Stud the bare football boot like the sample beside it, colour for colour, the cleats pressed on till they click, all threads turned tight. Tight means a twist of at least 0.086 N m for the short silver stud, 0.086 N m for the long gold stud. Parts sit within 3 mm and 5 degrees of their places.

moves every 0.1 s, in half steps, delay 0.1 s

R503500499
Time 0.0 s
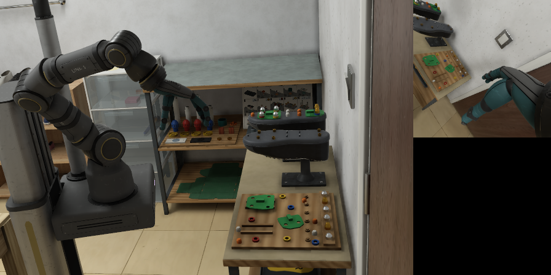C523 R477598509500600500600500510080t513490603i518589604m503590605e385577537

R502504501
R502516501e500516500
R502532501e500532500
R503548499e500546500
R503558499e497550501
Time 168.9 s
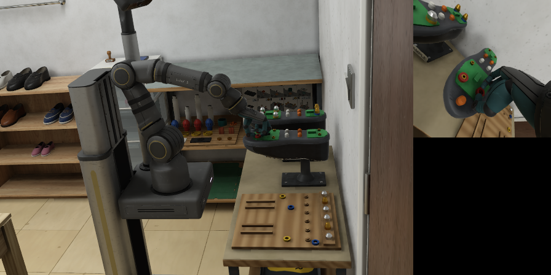C523 R525656614502600500599498484007t515525590i516551592m505538554e423597637

R502502497
R501506498t500501500i500497498
Ri500499500
R501502498t500499500i500501500
Rt500499500i500501500
Rt500498500i500502500
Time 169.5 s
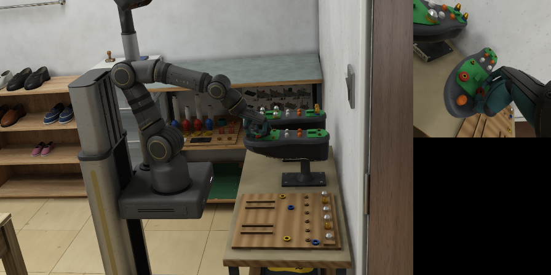C523 R525656614502600500599498484008t515524590i515553592m505538554e424597637

Rt500497500i500503500
Rt500496500i500504500
Rt500498500i500504500m500499502
Ri499503500m500499504
Ri499501500m500499506
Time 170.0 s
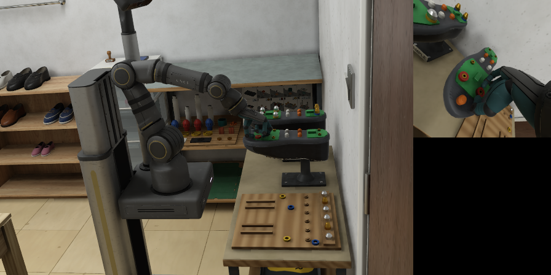C523 R525656614502600500599498484014t515520590i515557592m505537555e424597637

Rm500500505
Rm500500504
R503496499
R504482493m500500502
R508466484
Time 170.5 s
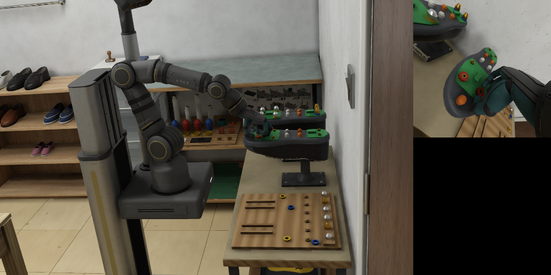C523 R525656614502600500599498484014t515521590i514558592m505537561e424597637

R520464458500492500500
R534478434500484500500t500499500i500502500
R541514415500478500500
R542552413500476500500
R536582423500476500500
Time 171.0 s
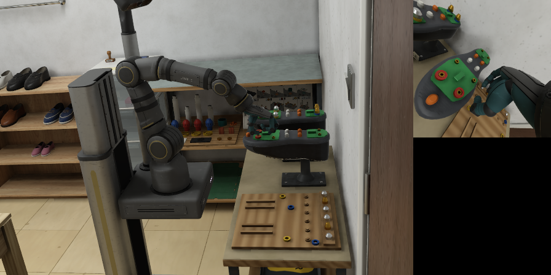C523 R531653602502600500600498494015t514520590i514559592m505537562e434593628

R531598434498476499500
R527608444498476499500
R524610449498476499500
R520604458498478499500
R515590469498484499500
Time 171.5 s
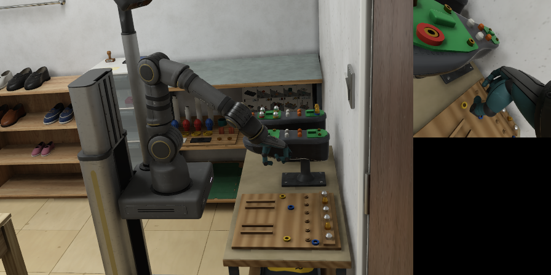C523 R538676588502600501599498513016t514520590i514560592m505537562e456592619

R510570480498490499500
R505548489
R502526497
R500512500
R500504500
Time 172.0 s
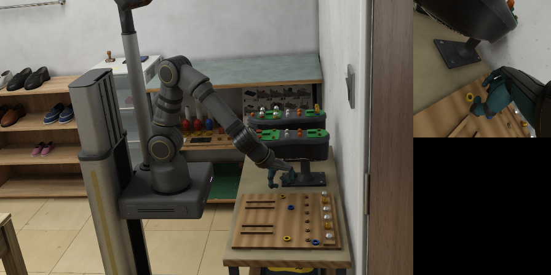C523 R539688585502600500598498519016t514520590i514560592m505537562e465595617

hold
hold
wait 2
R498508499
R498520499
R498530499
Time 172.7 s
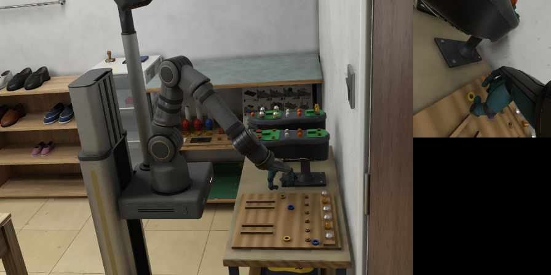C523 R539690585502600500598498519016t514520590i514560592m505537562e466595616

R500534500
R500532500
R500526500
R500520500
R501512498
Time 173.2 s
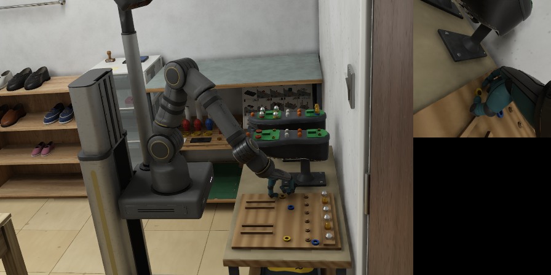C523 R539696585502600500598498519016t514520590i514560592m505537562e470596615

R501506498
hold
R500500500
Rt500503500i500497500
R500502500t500505500i500495500
Ri500495500
Ri500495500
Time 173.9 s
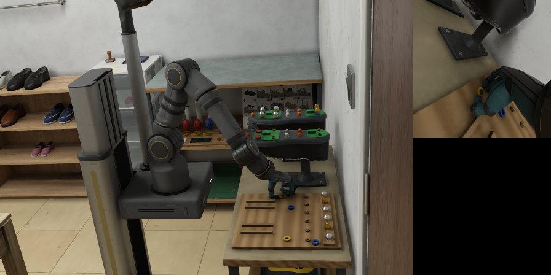C523 R539697585502600500598498519011t515523590i514557592m505537562e471597614

Ri501495500
Rt500501500i501495500
Ri500497500
Rt500500499i500498499m500500499
Rt500502498i500497498m500500497
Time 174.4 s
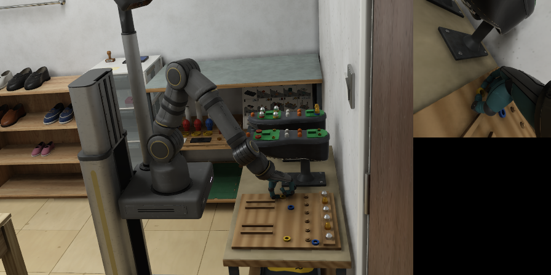C523 R539697585502600500598498519008t514524591i515553592m505537562e471597614

hold
Rt500503499i500497499m500500497
Rt500501500i500498500m500500497
hold
hold
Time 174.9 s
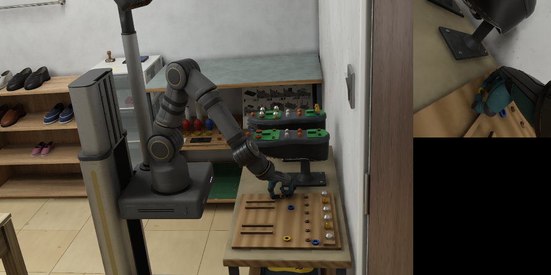C523 R539698585502600500598498519007t514525590i515552591m505537558e471597614

R501496498
R500490500
R502472501500502500500
R499454504500506500500
R501432510500518500500
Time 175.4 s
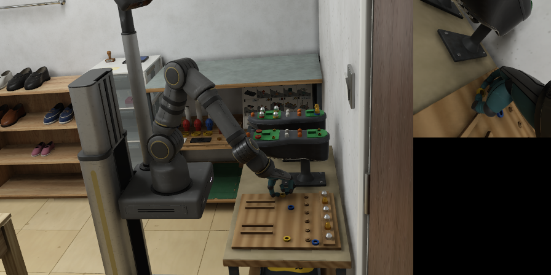C523 R539695585502600500598498518007t514525590i515552592m505537557e470596615

R500418514500530500500
R501410520502538501500
R502408523500542500500
R502408525500544500500
R501408527500544500500t501503499i501497499
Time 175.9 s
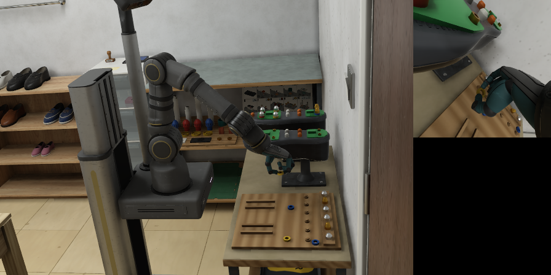C523 R539674590502600500600498490007t514525590i515552592m505537557e450592621

R502410530500544500500m500500499
R501412534500544500500i501496499
R503418543500546500500t500504499m500500498
R502426552500546500500
R503438564500546500500i500496498m500501498e485504538
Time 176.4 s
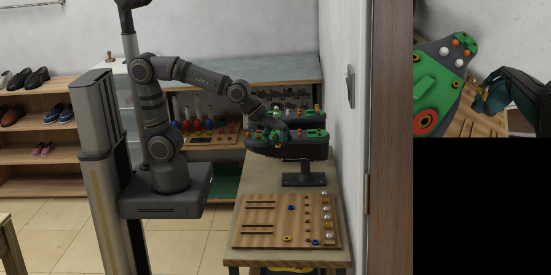C523 R539655599502600499591498458007t515525591i515552592m505537556e439592628

R501452575500544500500
R502472585500544500500
R503490590500542500500
R504506589500538500500
R504520582503532499500
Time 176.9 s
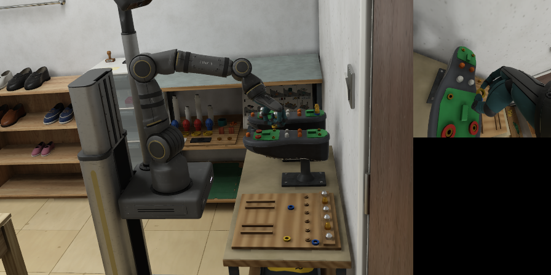C523 R539649618501600498572497431007t515525591i515552592m505538554e440593634

R502528556503520499500
R502532530
R502524511
Rt501503498i501497499
R500504500500500500500m500499501
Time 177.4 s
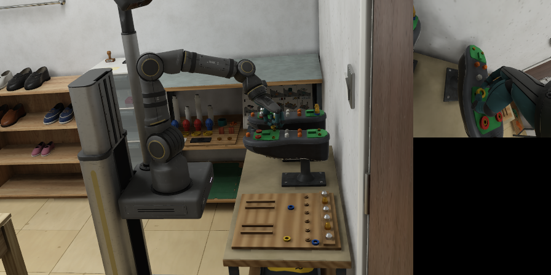C523 R540654626502600498565498424007t515524591i515552592m505538554e444592633

Ri500498499m500499502
Rt500503499
hold
hold
R501500498
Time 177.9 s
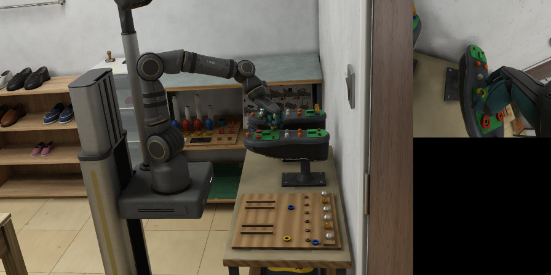C523 R540654626502600498565498424007t515525590i515552592m505537556e443592633

R501502498
hold
R501504498
R501504498
hold
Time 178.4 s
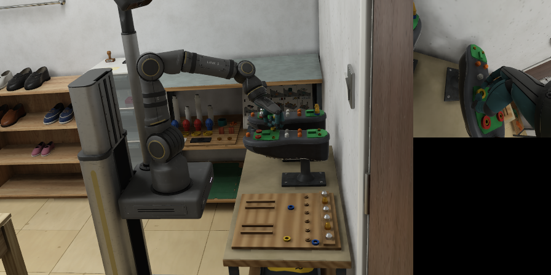C523 R540655626502600498565498424007t515525590i515552592m505537556e444592633

R502504497
hold
R502504497i501497499m500500501
R499504497i501496499
R498502499i500497499
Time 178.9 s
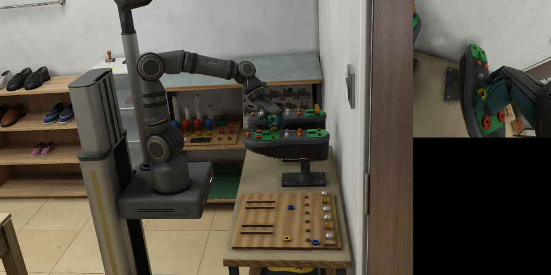C523 R540655626502600498565498424006t515525590i515552592m505537557e444592633

R499502502
R502502501
R504502501
hold
R501502498
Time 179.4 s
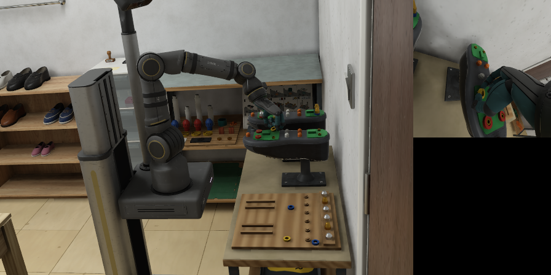C523 R540656626502600498565498424006t515525590i515552592m505537557e444592633

hold
hold
hold
hold
hold
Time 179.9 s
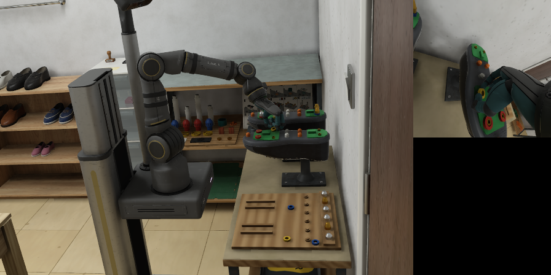C523 R540656626502600498565498424006t515525590i515552592m505537557e444592633

hold
hold
hold
hold
hold
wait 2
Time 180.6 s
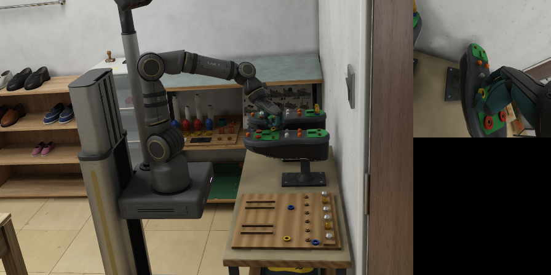C523 R540656626502600498565498424006t515526590i515552592m505537557e444592633

hold
hold
hold
hold
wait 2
R501498498495500504500t500501500i501497498
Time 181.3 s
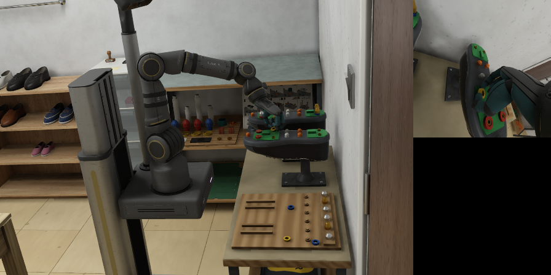C523 R540656626502600498565498424006t515526590i515552592m505537557e444592633

R501498498492500509500
R501498498483500515500
R503498499478500519500
R503498502474500521500
R503498502475500524500
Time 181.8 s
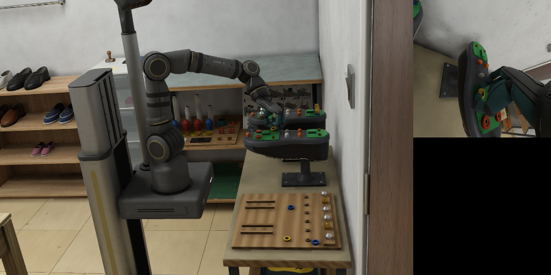C523 R540656626490598485566495425006t515525590i515551591m505537557e451592629

R503498499478500519500
R503500499484502513500
R501500498
R501500498495500504500
R499500497499500502500
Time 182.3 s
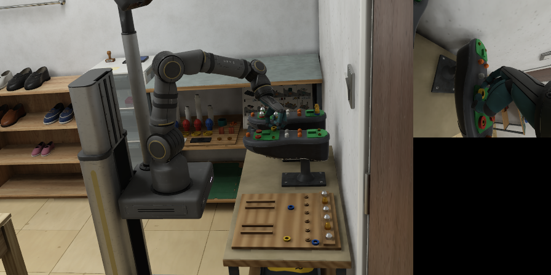C523 R540655625481595474566493425006t515525590i515551591m505537557e459593626

hold
hold
R503500499498500506500
R503500499495500511500
R504502501495500511500
hold
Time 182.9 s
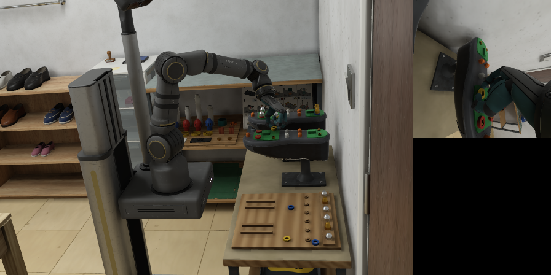C523 R540655625476593472566495425006t515525590i515551591m505537557e462593625

R500502500
hold
hold
R501502498
hold
R501502498
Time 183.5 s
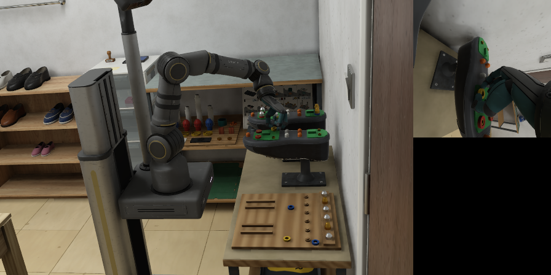C523 R540656626475593472566495425006t515525590i515551591m505537557e463593624

hold
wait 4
R501504498
R499506497i500498499
Rt500501500i500499500
Rt500499500i500501500
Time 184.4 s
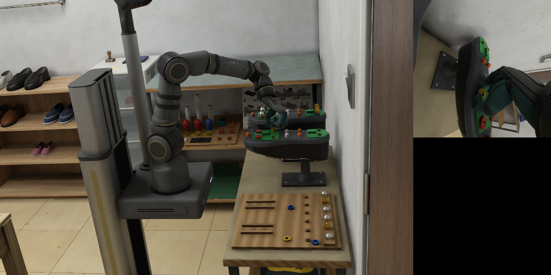C523 R540656626475593472566495425006t515525590i515552591m505537557e463593624

R501504498t500498500
Rt500497500i500503500
Rt500496501
Rt500496501i500505501
Rt500496501
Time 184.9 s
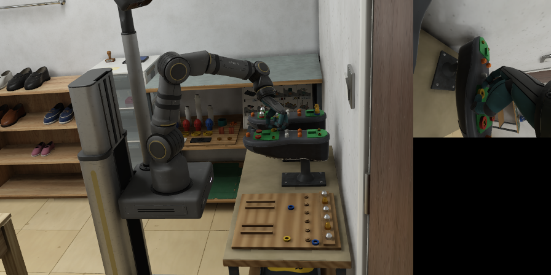C523 R540657626475593472566495425010t515522590i515554591m505537557e463593624

R499502497i499505501
Rt500497501
R501498496i499504501
R499482490502498501500
R498468477502496501500t499501501i499502501m500500505
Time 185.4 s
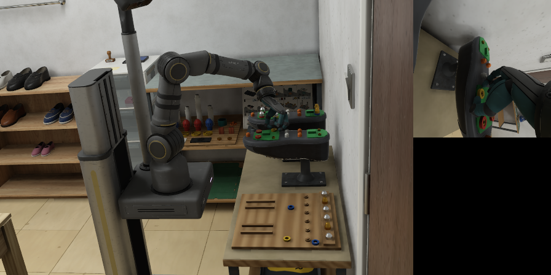C523 R540656625475593472567495425017t515518591i514559592m505537557e463593625

R496462445506486499500t499502499i500498499
R494472410508474498500t499504499i500496499m500500503
R492486385514464497500t500502499i501497499
R491500375514460497500t500501500i500501500m500500501
R491512370515458495500t500499500
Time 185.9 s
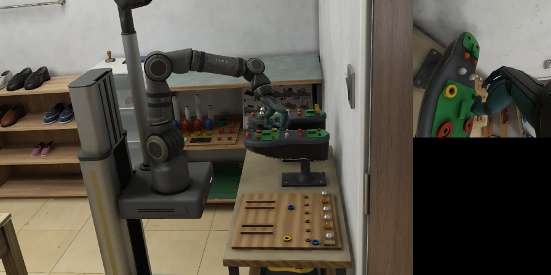C523 R538651606481595475580500440013t514521590i515557591m505537561e448592631

R491524370515458495500i499503501
R491536370515458495500t500498500
R492544373514458497500
R493550376514458497500
R492552377512458496500
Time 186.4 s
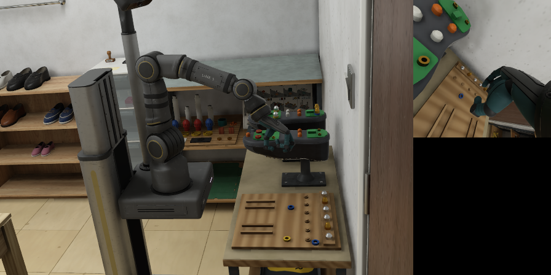C523 R537659578491598483595503469016t514519590i514559592m505537562e448592626

R493556376513458494500
R493556376513458494500
R494554377513456494500
R493554379513456494500
R493554379513456494500
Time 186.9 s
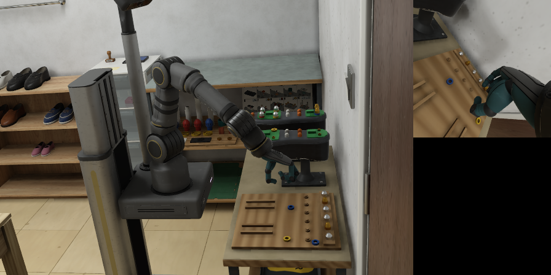C523 R535672551498600492600502501016t514519590i514559592m505537562e464596608

R494556381513458494500e554574373
R495560394510464495500
R495564413509472497500
R497556443
R498544470501492498500
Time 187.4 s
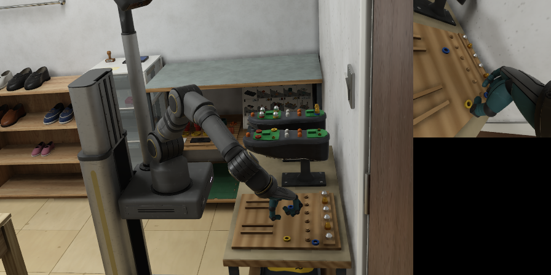C523 R534685529502600501597498526016t514519590i514559592m505537562e474613584

R501526491
R501512498
hold
hold
hold
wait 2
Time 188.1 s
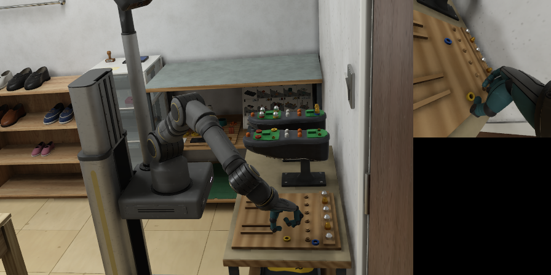C523 R534688528502600500596498527016t514519590i514559592m505537562e474615582

hold
hold
R502500501
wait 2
R500510500
R500520500
R500530500
R500532500
R500532500
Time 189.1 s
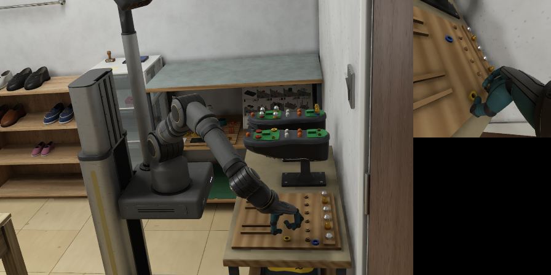C523 R534692528502600500596498527016t514519590i514559592m505537562e474616581

R500528500
R500522500
R500514500
hold
hold
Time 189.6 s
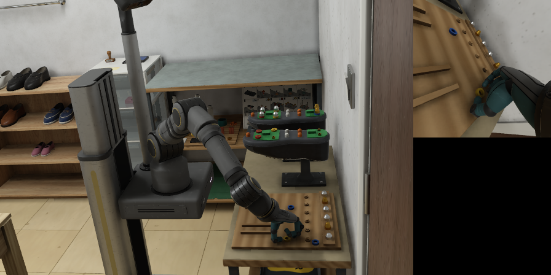C523 R534697528502600500596498527016t514519590i514559592m505537562e475618580

Rt500502500i500497500
Rt501505500i501495500
R500502500
Ri501495500
Ri500495500
Rt500501500i500495500
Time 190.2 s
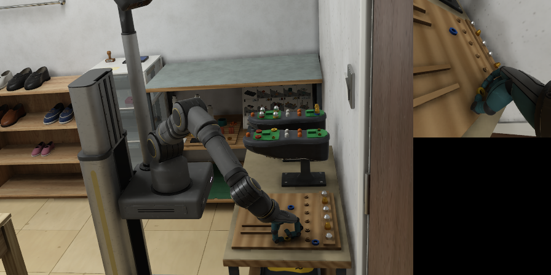C523 R534698528502600500596498527009t515524590i515554591m505537562e475618580

Rt500502500i500495500
Rt499499500i500499500
Rt500501499i501498499m500500498
Rt500502498i501497498m500500497
Rt501504499i501496499
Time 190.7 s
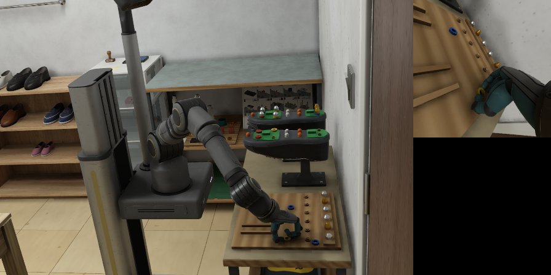C523 R534698528502600500596498527008t514524590i515552591m505537562e475618580

Rm500500497
Rm500500497
Ri500496499
Rm500500497
Rt500504499
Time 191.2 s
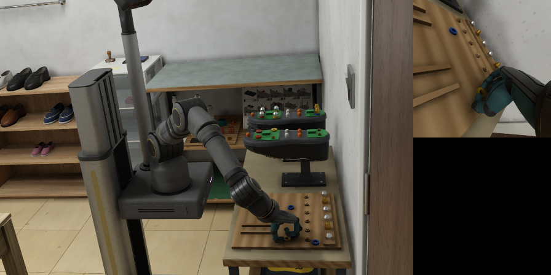C523 R534698528502600500596498527007t515525590i515552591m505537557e475618580

hold
Rm500501498
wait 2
R500498500
R501492503
R500474507
R502452518
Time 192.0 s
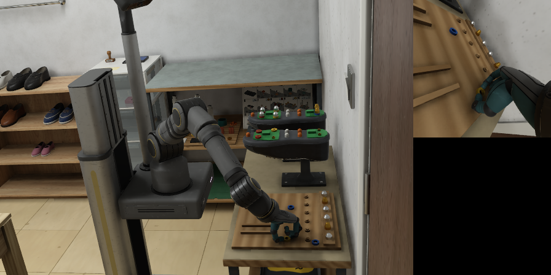C523 R534697528502600500596498527007t514525590i515552592m505538554e475617580

R502434544500498500500
R504426572502496501500
R505424594502494501500
R507424607500492500500
R506426611500492500500
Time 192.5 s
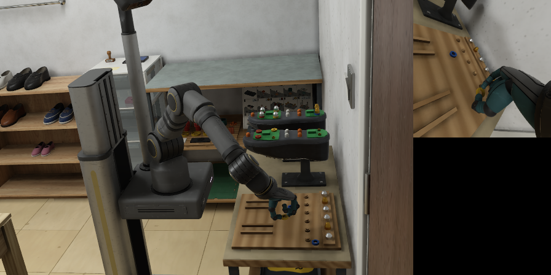C523 R535684539502600501596498529007t514525590i515552592m505538554e472607590

R505428613500492500500
R505428613502492501500
R503428612502492501500
R503428612502492501500
R505428613502492501500
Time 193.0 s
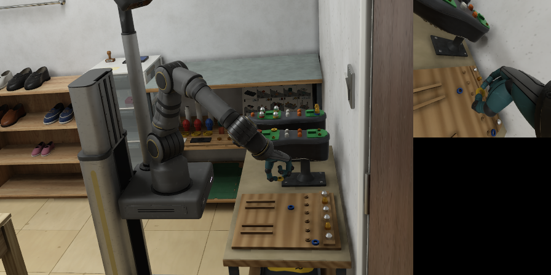C523 R536666567502600500594498535007t514525590i515552592m505538554e460594611

R505432613502492501500
R507434614502492501500
R506442619500492500500
R507454621500492500500
R505480613
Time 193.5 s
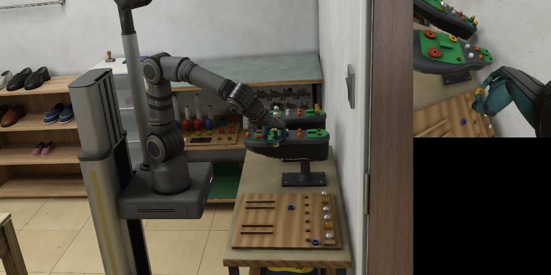C523 R537651593502600500591498541007t514525590i515552592m505538554e449592625

R505506599503494499500
R504524567
R502530537
R501524513
hold
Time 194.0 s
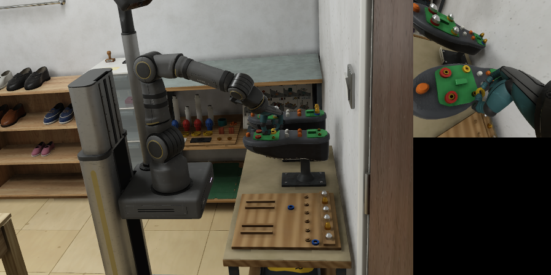C523 R537653611502600501590498544007t514525590i515552592m505538554e445592628

hold
R501502498
hold
hold
hold
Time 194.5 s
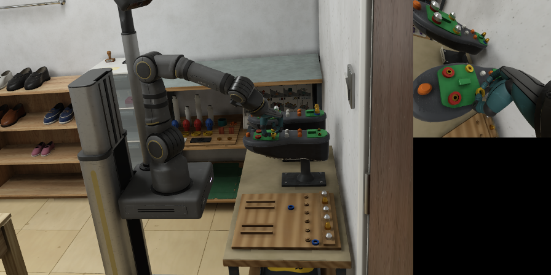C523 R537654611502600501590497544007t514525590i515552592m505538554e445592628

hold
hold
hold
R502500497
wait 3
Rt502504498
R499502497
R499504497
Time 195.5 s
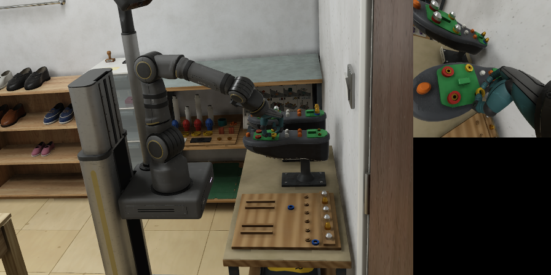C523 R537654610502600501590497544007t515525590i515552592m505538554e445592628

R501504498
R503504499
hold
R501502498
Rt499503499
